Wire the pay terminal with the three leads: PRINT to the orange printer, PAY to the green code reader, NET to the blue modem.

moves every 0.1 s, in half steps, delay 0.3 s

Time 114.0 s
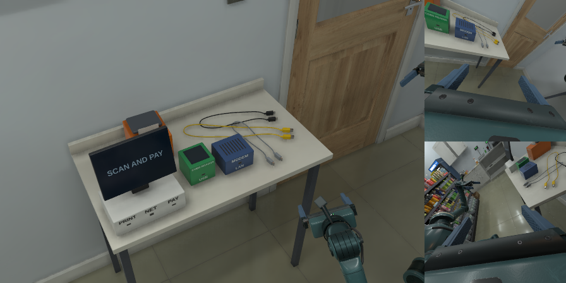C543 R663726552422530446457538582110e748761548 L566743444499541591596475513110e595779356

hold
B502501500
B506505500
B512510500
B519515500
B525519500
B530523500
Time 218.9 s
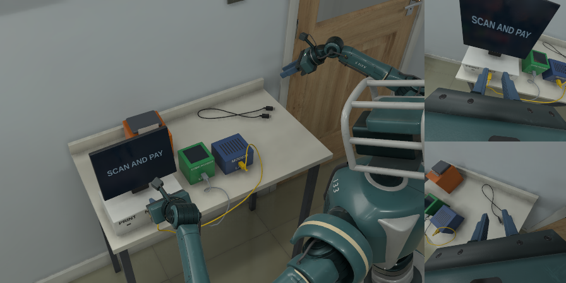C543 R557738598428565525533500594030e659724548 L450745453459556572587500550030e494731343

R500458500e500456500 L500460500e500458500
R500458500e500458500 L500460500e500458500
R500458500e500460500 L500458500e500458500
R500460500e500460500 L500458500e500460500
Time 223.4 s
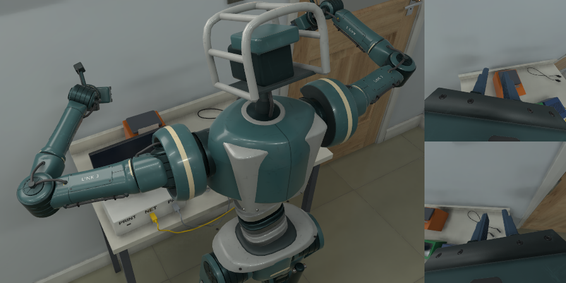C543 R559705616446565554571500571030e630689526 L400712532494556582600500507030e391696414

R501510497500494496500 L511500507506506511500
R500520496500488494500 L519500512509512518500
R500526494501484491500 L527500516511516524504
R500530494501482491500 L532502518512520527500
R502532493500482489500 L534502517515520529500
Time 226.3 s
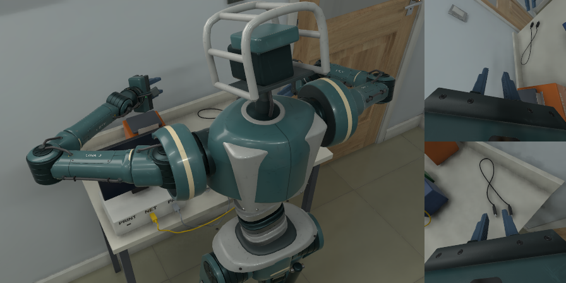C543 R555776600429570510513499599030e620711530 L448718551546531583505593463031e390692438

R494512502
hold
R500500500
hold
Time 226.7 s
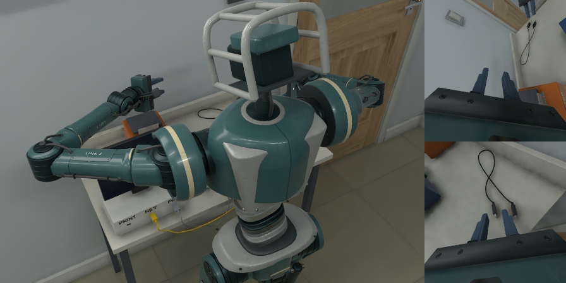C543 R552785600429570509512500599030e616715532 L448718551547531583503593464031e390692438

hold
R496510500500500500503
R489520498500500500493
R482530498
R480536497500500500492
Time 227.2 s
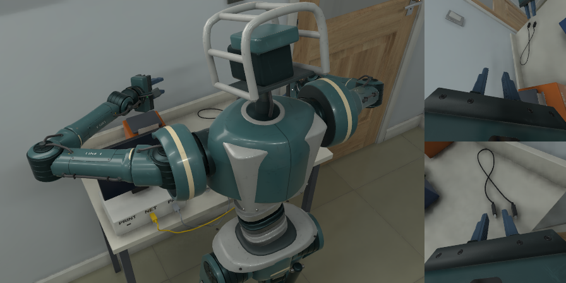C543 R551786600429570509512500599030e616715532 L448718551547531583503593464031e390692438

R484532497
R489524500
R494516500
R496512500
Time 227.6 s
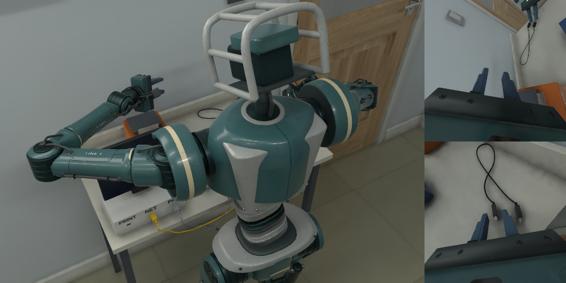C543 R548793599429570509512500599025e612719533 L448718551547531583503593464031e390692438

R498506501
hold
hold
R500500500499498498478
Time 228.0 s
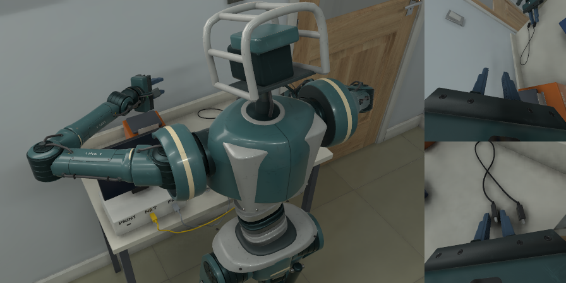C543 R547795600429570509512500599022e610721533 L448718551547531583503593464031e390692438

hold
R500500500500500500500
hold
hold
hold
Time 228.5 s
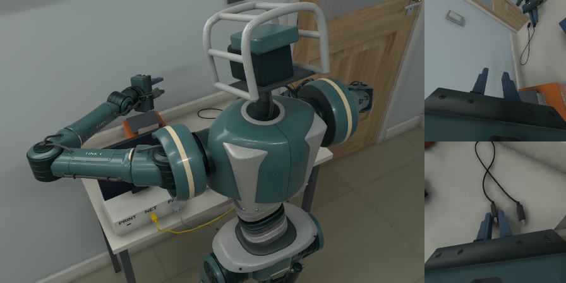C543 R547795600429570508512500599011e610721533 L448718551547531583503593464031e390692438

R500488500
R498472501 L503500501
R492458495503496503500 L508500499500504504500
R484454487505490507500 L516500498496510508500e500482511
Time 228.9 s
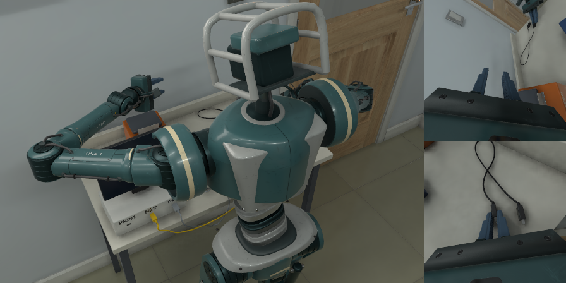C543 R547794600429570508512500599010e610720533 L448718551547531583503593464031e390692438

R473462478509482512500 L527498498496516512500e501478519
R462472473511476517500 L535496498495522517500
R457480469512472521500 L541498495495524517500
R455482465514470520500 L543498495495526517500
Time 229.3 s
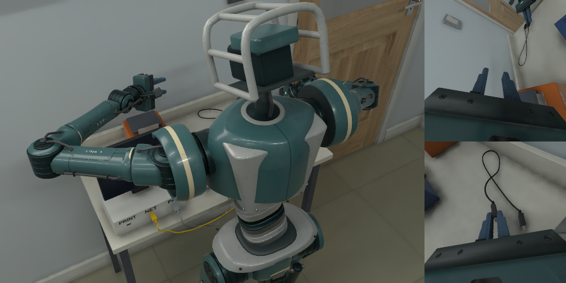C543 R543786597426567506505497600010e614718532 L452718551551535579495593462031e390689441

R455486464513472519500 L542498493496526518500
R457484465513472519500 L542498493494526519500
R457484465512472521500e477514502 L541498495494526519500
R457482465512472521500 L541498495496526518500
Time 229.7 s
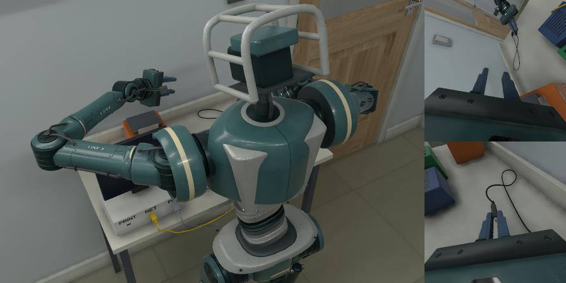C543 R534782590417555495485486598010e612722532 L461717549559544567476589462031e391689447

R460482466515472518500 L539500496496524518500
R465480468516472515500 L537504497495524517500
R471474472518472515500 L535508502499524513500
R476470475521472511500 L533514507500524513500
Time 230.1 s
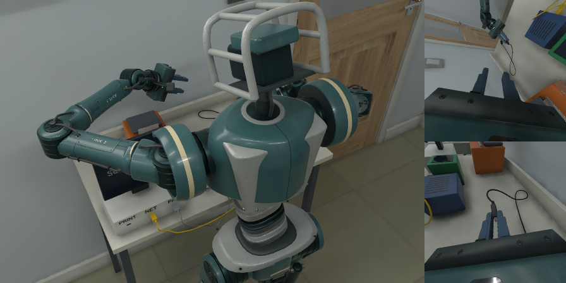C543 R524778582412544482468473591010e608725532 L469717548564555554457583466031e394686455

R480468475522472509500 L528518511500524513500
R482466479522472509500 L526518512500524511500
R482466479524472508500 L528520511502524510500
R482466479524472508500 L528520511502524512500
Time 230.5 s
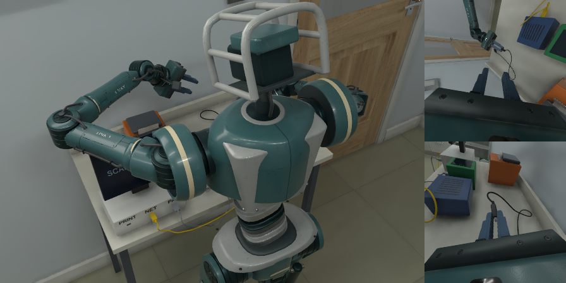C543 R519772577413540470453457577010e605725534 L476720550566562541443578474031e398687464

R483466478525472510500 L526520512502524512500
R483466478523474511500 L526518512502524510500
R482466479522474509500 L525520510500524511500
R482466479524472508500 L525520510500524513500
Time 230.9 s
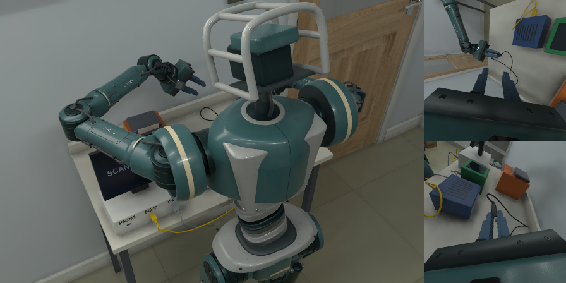C543 R515764572418541460443441556010e604723536 L482724552568567530433573487031e403689473

R483468478524472508500 L526520512502524512500
R484468480524474508500 L526520512502522512500
R484466480524474508500 L526520512502522512500
R484468480522474509500 L526520512502524512500
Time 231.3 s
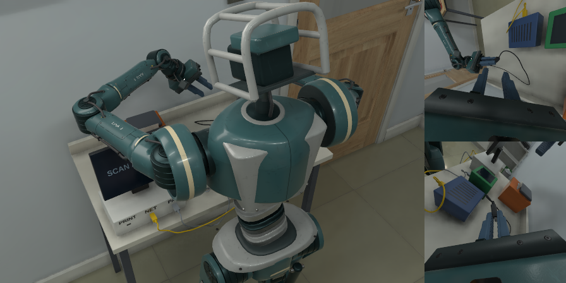C543 R511757568424544451438429532010e601722538 L488728554566573518426567500031e410690481

R485472482520476508500 L527524509502522510500
R486476486517480506500 L529530509501518508500
R492484490512486504500 L531538508500510506500e532508522
R496492495505492502500 L534542506e525510516
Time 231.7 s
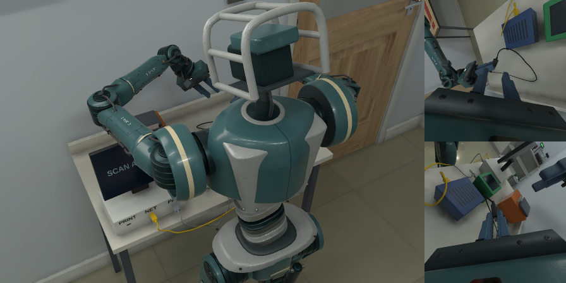C543 R508750564432548445439421508010e599720540 L493733557562578508422561515031e419691489

L527534505500502500500
L518522502
L509510501
L502504499
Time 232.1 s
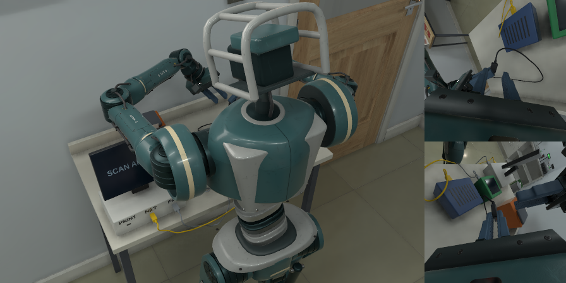C543 R507748562435550443440420499010e597719541 L500741558560580504421559519031e425693493

L500502500
hold
hold
hold
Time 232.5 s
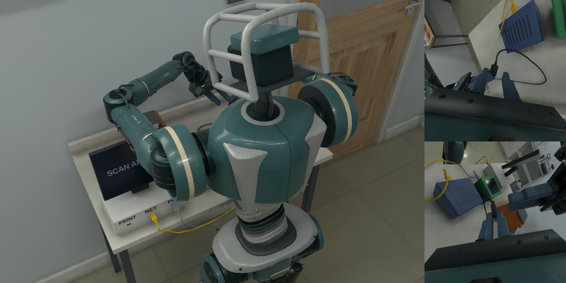C543 R507748562434550443440420499010e597719541 L501743558560580504421559519031e425694493

L506506500
L513514500
L517522500500502500500
L519526499
L519524499
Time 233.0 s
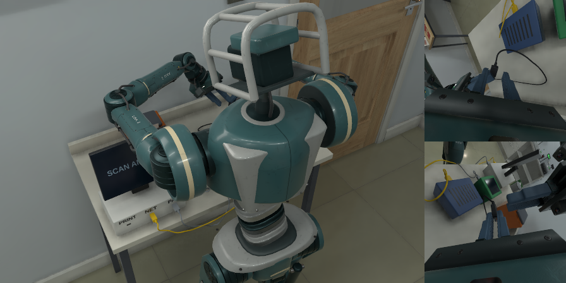C543 R507748562434550443440420499010e597719541 L503744558561580504421559519031e426695494

L515518501
L509512501
L506508500
hold
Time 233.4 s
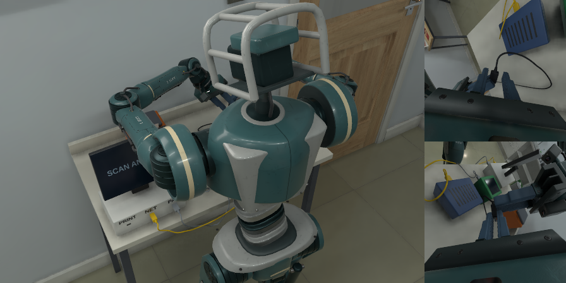C543 R507748562434550443440420499010e597719541 L506749558561579504422559520031e429698495

L500502500500502500500
L500502500500502500469
hold
hold
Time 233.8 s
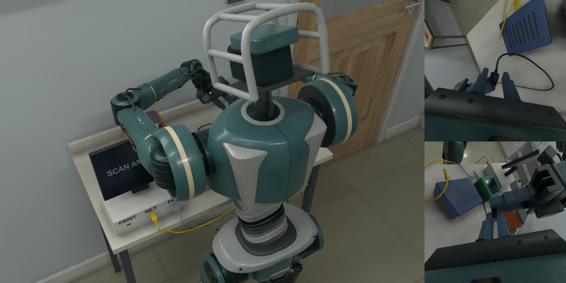C543 R507748562434550443440420499010e597719541 L507750558560580503422559520031e430698495

hold
L498500501
hold
hold
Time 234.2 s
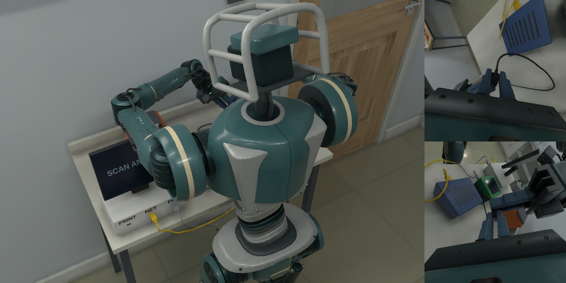C543 R507748562434550443440420499010e597719541 L507750558561579503422559521017e430698495

hold
R502500499500500500520
hold
hold
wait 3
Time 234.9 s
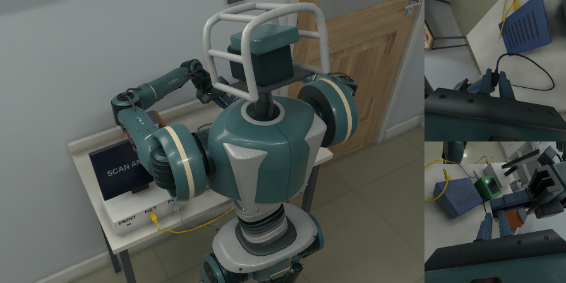C543 R507748562434550444440420499024e597719541 L507750558560580503422559520017e430698495

R504496505
R514488514
R522478526500502500500 L497500499501498502500
R528470535497504499500 L492502496499496503500
R512470532492510496500 L480506492498490505500
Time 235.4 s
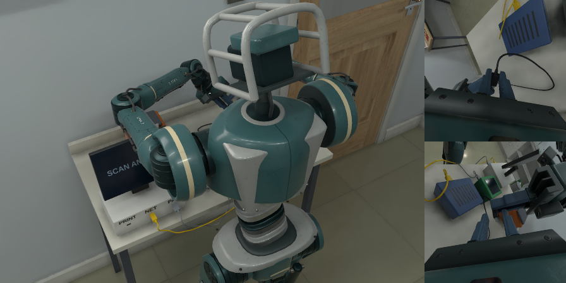C543 R507748563434550443440420499030e598718542 L507750558561580503422559520017e430698495

R479476523487516494500e487484511 L465510487495484510500
R449486512482522492500 L451510484495478515500
R434490505479526491500 L446512480494474517500
R426494502479530491500 L442514477492472518500
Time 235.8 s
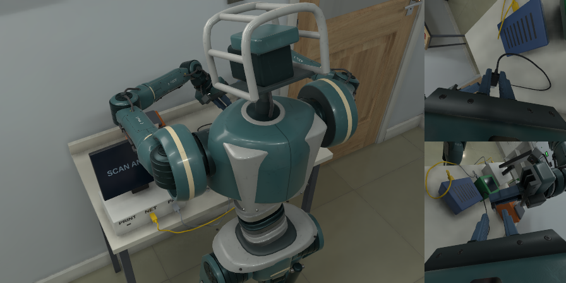C543 R511742570432549445439421505030e597715543 L504751557558582506419556515017e426696494

R427492504479530491500 L442514477492472518500
R427492504478528491500 L442514477492474518500
R427494504478530491500 L442514477492474518500e477468483
R427494504479530491500 L442514477492474518500
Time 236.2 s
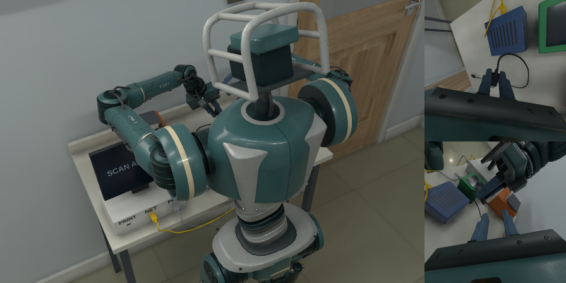C543 R496740571425546452437428529030e591716545 L492754552545589511411546496017e419690489

R429492503479528491500 L442514477492472518500
R430496500479528489500 L444514476492474518500
R431502498477528489500 L446512475491478516500
R434506490475526490500 L454508472490486514500
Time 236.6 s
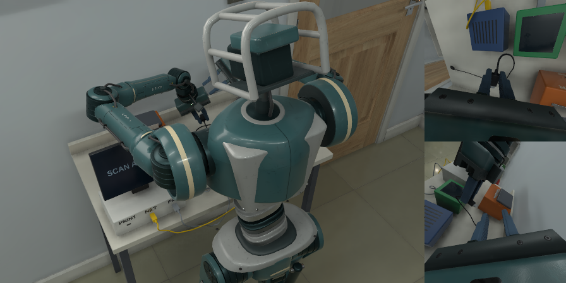C543 R480738572419545461441439553030e583716547 L480757547530594514409533476017e414684485

R441512484474522488500 L461508470490492512500
R443516478474520486500 L467506469490494512500
R444518476472520487500 L467506469489496510500
R444518476472520489500 L469506467488498509500e492488490
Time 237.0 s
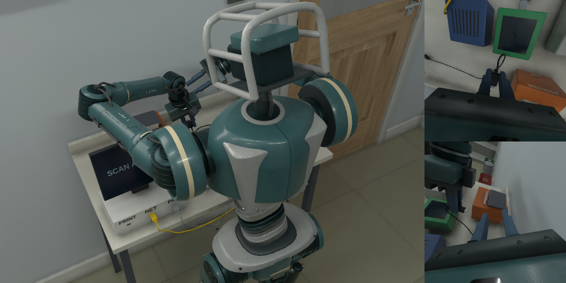C543 R466739570416545469449456574030e575715548 L469759542517598511410520461017e411682482

R443518474472520489500 L469506467488498509500e495488493
R444518476472520489500 L469506469489496510500
R447518477472518489500 L470506471489496510500
R456516480477516489500 L474506476492498507500
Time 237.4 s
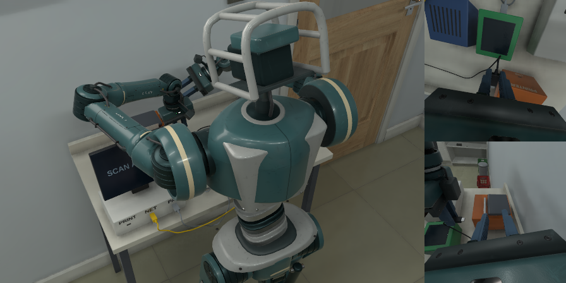C543 R453743565416547472458477588030e566715548 L462760535510599504410510457017e409679480

R469512486485512493500 L482502481494498507500
R483506494492506496500 L490500489
R492502496497502497500
hold
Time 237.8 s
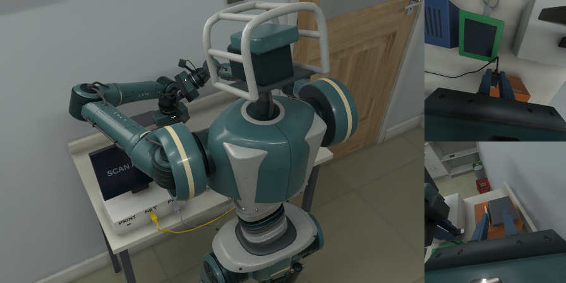C543 R443746560417549474468497595030e558715547 L455762529503600497411502455017e408678478

hold
hold
hold
hold
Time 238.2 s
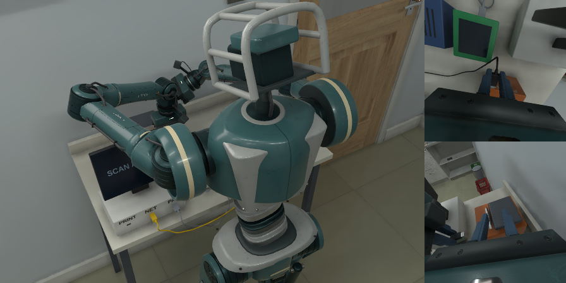C543 R441747560417549474470500595030e557715547 L455762528502600496411500454017e408678478

R500504500 L496510500
R498508501 L491520499
R495512498 L484534497503502501500
R492516496 L478544498
R490520497 L476552498505502502500
R490522497 L474554499505502502500
